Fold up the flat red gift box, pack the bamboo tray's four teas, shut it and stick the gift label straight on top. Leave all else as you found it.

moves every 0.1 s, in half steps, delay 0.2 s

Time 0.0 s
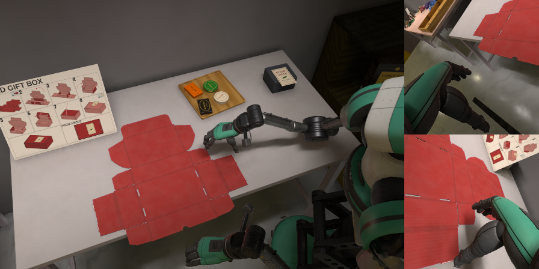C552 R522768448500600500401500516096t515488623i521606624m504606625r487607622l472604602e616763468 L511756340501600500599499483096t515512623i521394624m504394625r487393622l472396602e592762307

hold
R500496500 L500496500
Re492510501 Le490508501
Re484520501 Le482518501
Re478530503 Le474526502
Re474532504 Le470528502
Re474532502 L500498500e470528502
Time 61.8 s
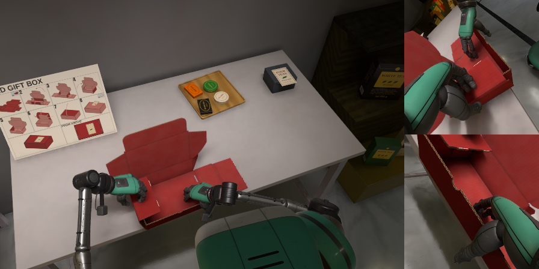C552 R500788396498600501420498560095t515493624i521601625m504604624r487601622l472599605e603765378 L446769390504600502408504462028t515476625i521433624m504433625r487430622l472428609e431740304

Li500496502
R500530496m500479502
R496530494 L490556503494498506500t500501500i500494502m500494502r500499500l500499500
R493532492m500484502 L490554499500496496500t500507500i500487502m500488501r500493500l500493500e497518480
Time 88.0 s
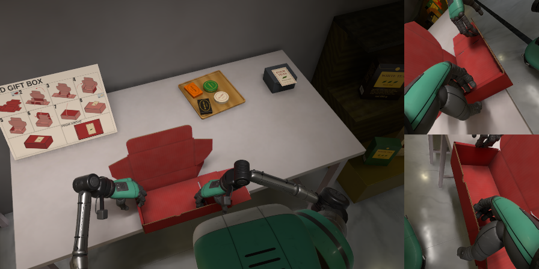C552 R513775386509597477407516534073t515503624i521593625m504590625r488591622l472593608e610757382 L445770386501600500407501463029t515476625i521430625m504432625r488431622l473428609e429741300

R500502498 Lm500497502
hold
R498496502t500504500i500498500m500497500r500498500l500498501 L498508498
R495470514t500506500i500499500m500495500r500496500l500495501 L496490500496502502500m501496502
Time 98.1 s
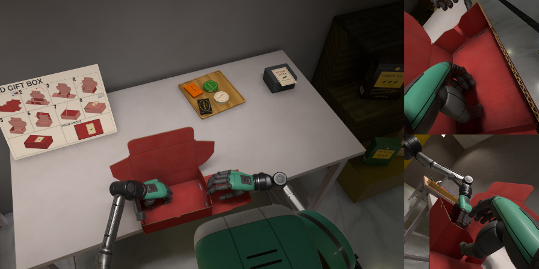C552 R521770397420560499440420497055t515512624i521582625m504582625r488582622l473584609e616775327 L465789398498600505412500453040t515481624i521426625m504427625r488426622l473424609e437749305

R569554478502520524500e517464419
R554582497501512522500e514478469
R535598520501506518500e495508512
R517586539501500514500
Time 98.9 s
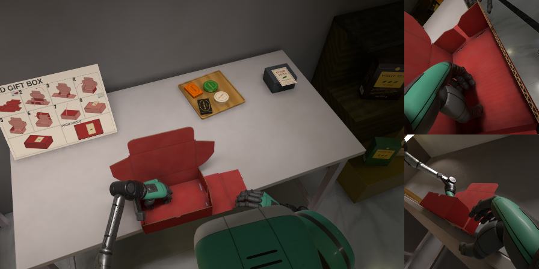C552 R539790399408537515463407504055t515512624i521582625m504582625r488582622l473584609e613775318 L465789398498600505412500453040t515481624i521426625m504427625r488426622l473424609e436749305

R482418507e518490501
R472420506500498500500e517492513
R460426509498490500500
R450430509498482502500
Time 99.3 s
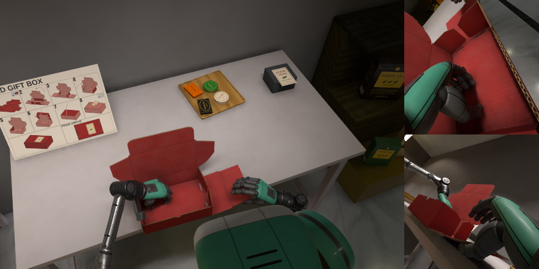C552 R535775403409538515462408505057t516510624i521582625m504582625r488582622l473584609e615774321 L465789398498600505412500453040t515481624i521426625m504427625r488426622l473424609e436749305

R442440508500480502500t498503500
R434448504500484500500t498504500
R422458499500488500500t498504501e492504561
R416468495500490500500t498504501
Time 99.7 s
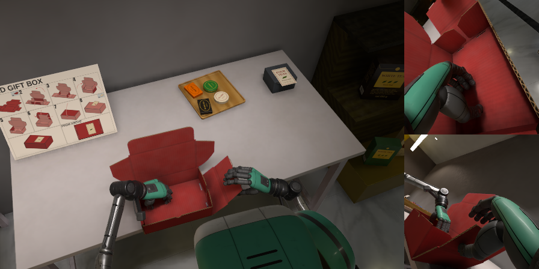C552 R525761403408538504462407500057t516510624i521582625m504582625r488582622l473584609e616775333 L465789398498600505412500453040t515482624i521426625m504427625r488426622l473424609e436749305

R415482493500490500500
R425496493500492500500t500501500i500497500m500497500r500497500l500496500
R454508497500496496500t501499499i500495500m500495500r500495500l500494500
R482514503499498492500i500495500r500495500l500494500
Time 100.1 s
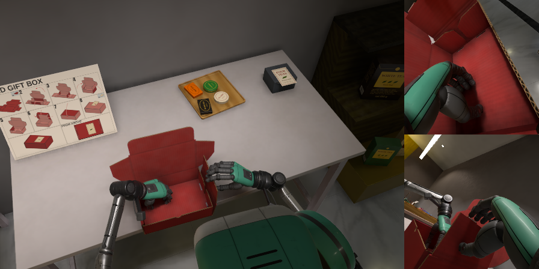C552 R509755401408538496462408497055t514512625i521582625m504582625r488582622l473584609e612776344 L465789398498600505412500453040t515481624i521426625m504427625r488426622l473424609e436749305

R494518504499498490500t500499500i500495500m500495500r500495500l500495500
R498520504499498492500i500496500m500495500r500495500
R498522504499500492500t500506500m500499500
R498522506499500490500t502519497i500491499m500496499
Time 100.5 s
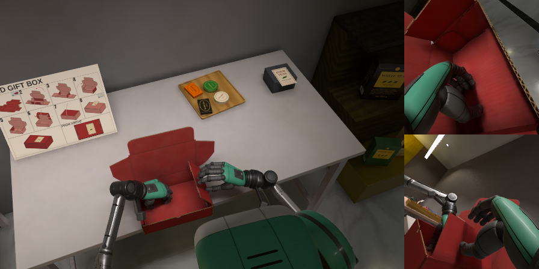C552 R506757401410543495457410496046t515515624i521575625m504576625r488576622l473577609e613775347 L465789398498600505412500453040t515482624i521426625m504427625r488426622l473424609e437749305

Rt503531492i500484497m500492498
Rt503530491i500483496m500490498
Rt500489503i500507501m500502501
R496504504500500500500i500515503
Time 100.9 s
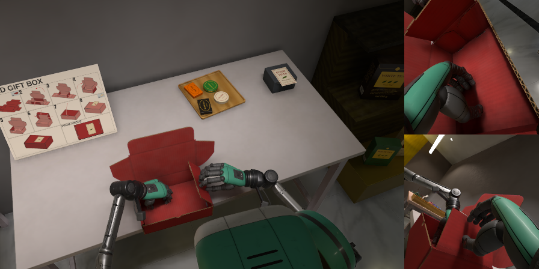C552 R507759401412548494453412496012t516538620i521563623m504569624r488573622l473576609e615774347 L465789398498600505412500453040t515482624i521426625m504427625r488426622l473424609e436749305

R498504504i500519504
Rt499487502i500506501
Ri500498500m500499501r500499500l500498500
R500506506499500490500t500485501i500501499m500505500r500504500l500504500
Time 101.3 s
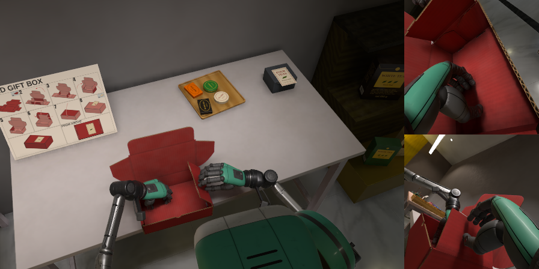C552 R507759401412547495453412495032t515527623i521576626m504572625r488573622l473576609e615774347 L465789398498600505412500453040t515481624i521426625m504427625r488426622l473424609e436749305

R511506509500498474500t500478501i500507500m500510500r500509500l500508500
R517508515504496464500t501478500l500508500e554444553
R521508517504496464500t500495500i500505500m500505500e552438553
R523522517501498482500t500504500l500502500e527470518
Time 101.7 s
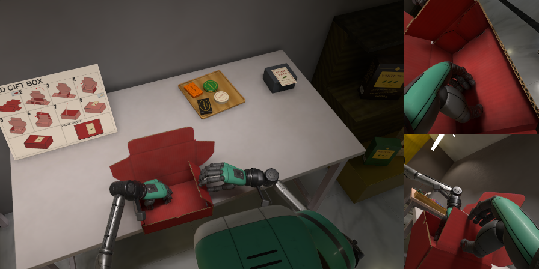C552 R509760401418557494443418495055t515510625i521580626m504579625r488579622l473581609e621768353 L465789398498600505412500453040t515481624i521426625m504427625r488426622l473424609e436749305

R525544514498498504500t500507500
R505550508497496518500
R472540498497494518500
R456524495500494502500t500501500
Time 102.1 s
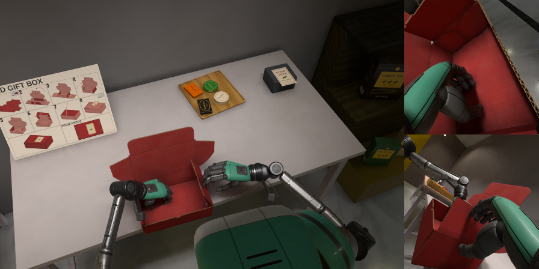C552 R514766404423563493437422493057t515510624i521583625m504582625r488582622l473584609e622768352 L465789398498600505412500453040t515481624i521426625m504427625r488426622l473424609e436749305

R462514496503496480500
R472508500506498464500
R478508501505498460500
R480510503505496460500i501500500
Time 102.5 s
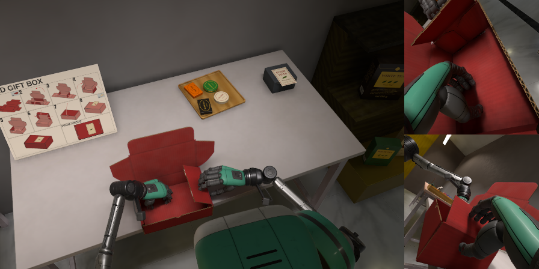C552 R508770402425565491435424490056t515511624i521582625m504582625r488582622l473584609e620766359 L465789398498600505412500453040t515482624i521426625m504427625r488426622l473424609e436749305

R482514503505496460500i500499500
R484516503505496460500
R484518503505496460500r500499500l500499500
R488520505506496466500t500505500i500495500m500496500r500495500l500495500
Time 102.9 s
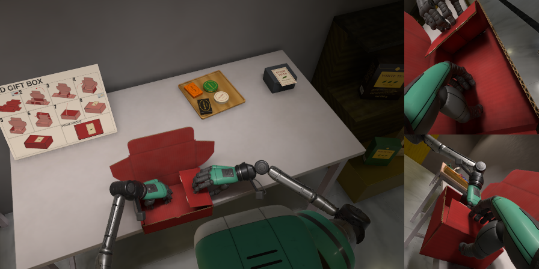C552 R505772402450586493415449485055t515511624i521582625m504581625r488582622l473584609e622755373 L465789398498600505412500453040t515481624i521426625m504427625r488426622l473424609e436749305

R492524507504496474500m500500501
R494526504503496480500t500505500i500495500r500495500l500495500
R496524504501494482500t500504500i500498500m500501500r500495500l500495500
R496524504503494482500t500501500m500499500r500499500
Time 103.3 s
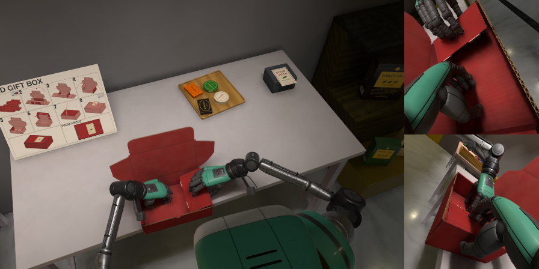C552 R504776403467594495408466482050t515515624i521578626m504581625r488577622l473580609e618751380 L465789398498600505412500453040t515481624i521426625m504427625r488426622l473424609e436749305

R494526504505496478500t500506499i500497499m500497499r500499500
R494526504504496476500t500506499i500496499m500496499r500499500l499499500
R494526504504494476500i500496500l499498500
R494524504505494478500t500504500m500498500r500498500
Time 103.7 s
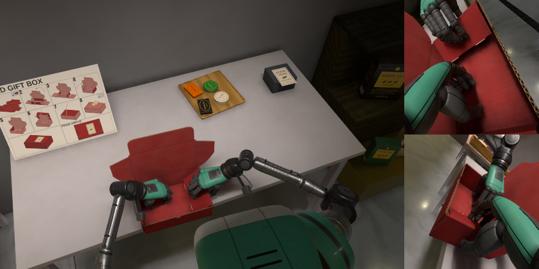C552 R504780403480598497405480478043t515519624i521575625m504579625r488575622l473576609e613751384 L465789398498600505412500453040t515481624i521426625m504427625r488426622l473424609e436749305

R496520504503496480500t500504500i500498500m500498500l500498500
R498516506503498482500t500506499i500497499m500497500l500498500
R498514506503498482500t500507499i500496500m500497500r500499500l500498500
R500510506503496486500t500507499i500496500m500497500r500499500l500498500
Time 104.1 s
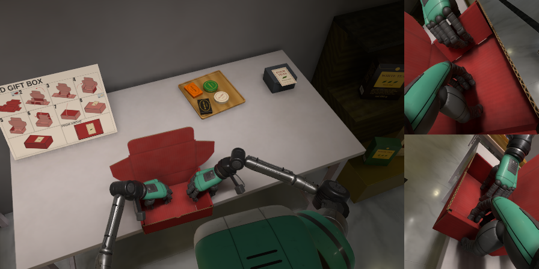C552 R505783403495600499403495475036t515523624i521572625m504576625r488573622l472573609e607752387 L465789398498600505412500453040t515481624i521426625m504427625r488426622l473424609e436749305

R500508506501494492500t500507499i500495500m500497500r500498500l500498500
R502506506t500508499i500495500m500497500l500498500
R502504506t499508498i500494499m500496499r500498500l500497500
R502504506498500502500t499509498i500492498m500496499r500498500l500497500
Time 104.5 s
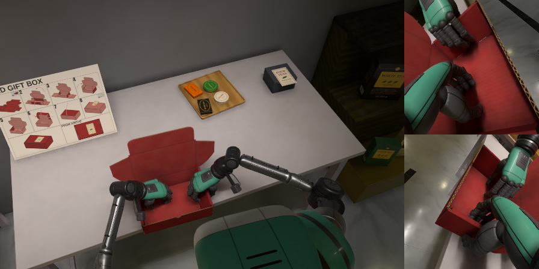C552 R506784404503600501404504472027t516528623i521568624m504572625r488572622l472571609e605751389 L465789398498600505412500453040t515481624i521426625m504427625r488426622l473424609e436749305

R502504506498500504500t499509498i499490498m500496500l500497500
R500504506498498504500t500510498i499489498m500496500r500498499
R500504504498498504500t500511497i499488497m500495499r500497499
R500504506498500504500t500513497i500486497m500494499l500498500
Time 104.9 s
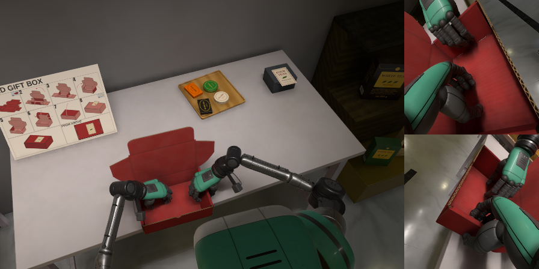C552 R506784404501600501404502472023t516531623i521569625m504570625r488570622l472568609e606751388 L465789398498600505412501453040t515481624i521425625m504427625r488426622l473424609e436749305

R500504506498500504500t500515496
R500502506498500504500t500516495i500485496m500494498l500498500
R500502504498500504500t500517494i499484495m500493497r500498500l500498500
R500502504498500504500t500518494i499483495m500492498
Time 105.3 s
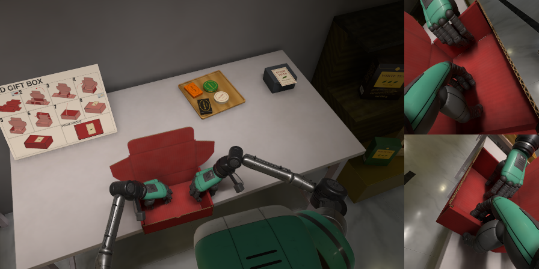C552 R507784404499600500404499472021t516532623i521567626m504569625r488569621l472566609e608751388 L465789398498600505412501453040t515481624i521426625m504427625r488426622l473424609e436749305

R500502506498500504500t500519493i499482494m501492497r500497500
R500502506498500506500
R500502506498500506500t500521492i499481494m500491497r500496499l501498500
R500500506498500504500
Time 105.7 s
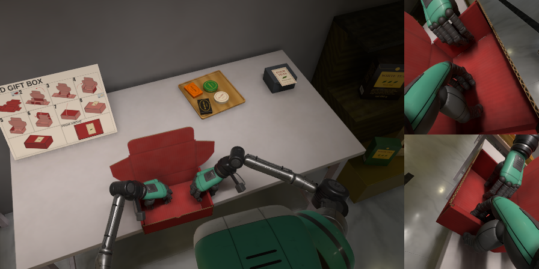C552 R507784404496600500404496472020t516532623i521567625m504568625r488568622l472565609e609751387 L465789398498600505412501453040t515481624i521425625m504427625r488426622l473424609e436749305

R498500506496500504500t501522492i499481494m500491497r500496499
Rt501523491i500482494l500498500
R496500504t501524490i500482493m501493497r500497500l500498499
R496500504500500502500t501525490l500498499
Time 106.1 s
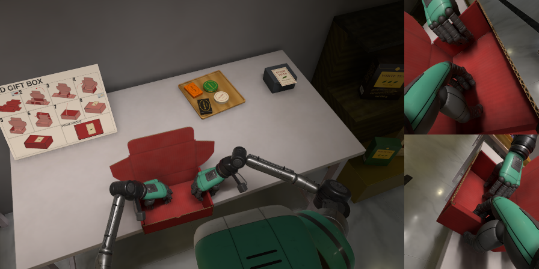C552 R507784405493600498404493472013t516535623i520562625m504564624r488565621l473563609e610751386 L465789398498600505412500453040t515481624i521426625m504427625r488426622l473424609e436749305

R494498502t501525490i499483494m500494498r500498500l500498500
Rt501525489m500495499r500497499l500500501
Rt501525488i499484494m500495499
Rt501527487i499483493m500494499r500498500l500498500
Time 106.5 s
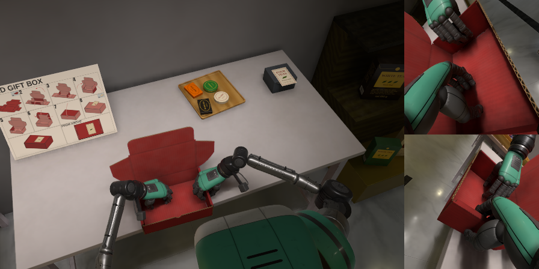C552 R508784405493600498404493472005t516539622i521557624m504559623r488562621l473561609e610751386 L465789398498600505412500453040t515482624i521426625m504427625r488426622l473424609e436749305

R490500503500500500500t502529486i499482492m500494498
R490502501503500492500t502531485i499482492m500494498r500498500l500497499
R488506501505498482500t502532484i498481492r500497499
R486510501505498478500
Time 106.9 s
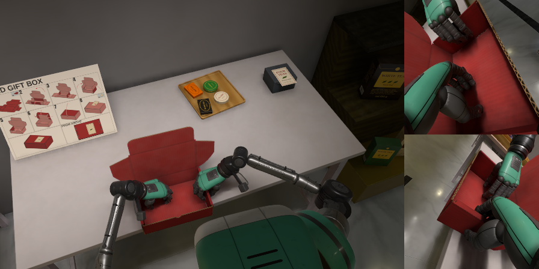C552 R508784405494600499404494472004t516538623i522556624m504558623r488560621l472560609e610751387 L465789398498600505412500453040t515482624i521426625m504427625r488426622l473424609e436749305

R488512499505500480500
R490512501503500488500
hold
Rt501534482i496483491r500499500
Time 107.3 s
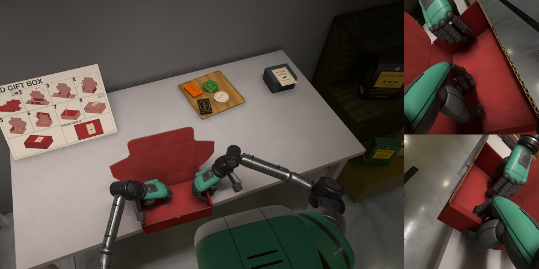C552 R507784405508600504404509473004t516537623i524555624m504557623r488558620l473558608e604751390 L465789398498600505412500453040t515482624i521426625m504427625r488426622l473424609e437749305

hold
Rt500523490i497488495m500497499
Rt500506499i499497500m500499500r500500499
Rt500499500i500501500m500501500r500501500l500501500
Rt500499500i500502500m500502500r500502500l500502500
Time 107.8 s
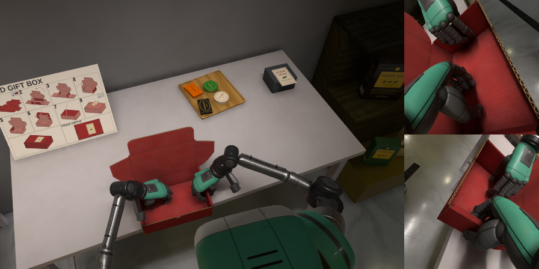C552 R507784405509600504404509473005t517536624i524555625m504557623r488558620l473558608e604751390 L465789398498600505412500453040t515482624i521426625m504427625r488426622l473424609e436749305

Rt500499499i500503500m500503500r500503500l500503500
Rt500499499i500503500m500503500r500503500l500503500
Rt499494500i500508501m500508501r500508501l500508500
Rt499490501i499510501m500510502r500510502l500510501
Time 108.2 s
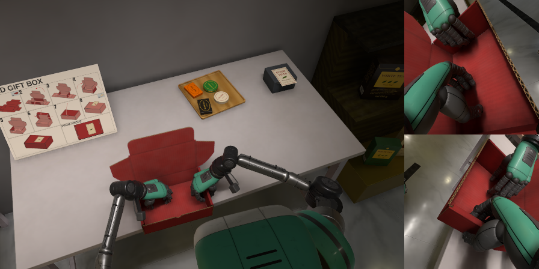C552 R507785405509600504404510472011t517532624i524558624m504559623r488560620l473561608e603751390 L465789398498600505412500453040t515482624i521426625m504427625r488426622l473424609e436749305

Ri498509501m500507502r500507501
Rt499496500i498505500r500503501
R498502502m500501500
Ri499501500m500501500
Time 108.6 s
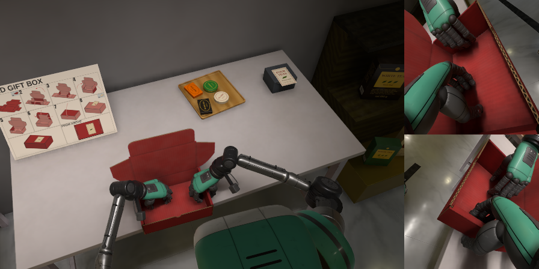C552 R507785405509600503404509472030t515524624i522568626m504568625r488569621l473571609e603751389 L465789398498600505412500453040t515481624i521426625m504427625r488426622l473424609e436749305

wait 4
R498504504
hold
hold
R498470502
R498434504
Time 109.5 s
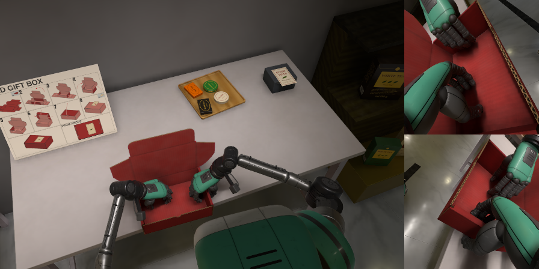C552 R507785405509600503404509472030t515524624i521569625m504569625r488570622l473571609e604751389 L465789398498600505412500453040t515481624i521426625m504427625r488426622l473424609e436749305

R503406510498500502500
R509408513496500504500
R520448523497500510500
R526494526495500512500
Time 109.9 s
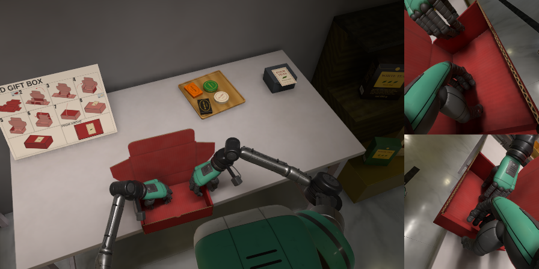C552 R508767406506600503404506472030t515524624i521569625m504569625r488570622l473571609e603747392 L465789398498600505412500453040t515481624i521426625m504427625r488426622l473424609e436749305

R519524521497500508500
R507528512
R498528504
R498534506
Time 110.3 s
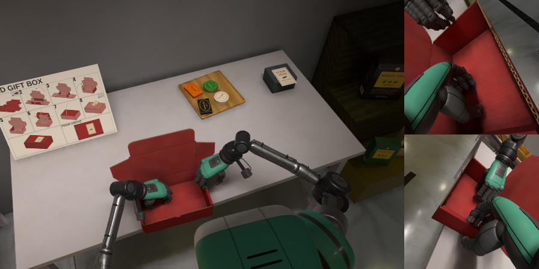C552 R512768408500600501404500472030t515524624i521569625m504568624r488570622l473571609e608746390 L465789398498600505412500453040t515482624i521426625m504427625r488426622l473424609e436749305

R500538506m500502502
R502540506i500503501m500503503
R502542506m500504503
R503544508i500504502m500505504
